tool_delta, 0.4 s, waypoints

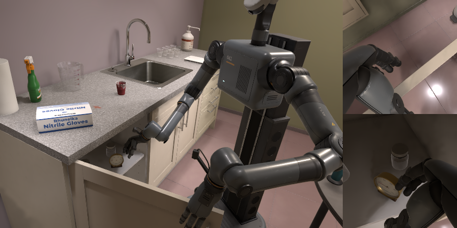R -176 828 1097, -38 83 -41, -43 23 87, 52, tips 17 12 123, 27 81 125, 6 81 124, -16 81 121. L 125 613 556, 4 83 55, 48 -50 72, 96, tips 17 13 122, 29 -106 123, 6 -107 125, -18 -107 121. Camera 1466, 4 45 89, 100 -8 0

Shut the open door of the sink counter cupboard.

R500413472508497471500t500500500i500500500m500501500r500500500 L501531521497495500500
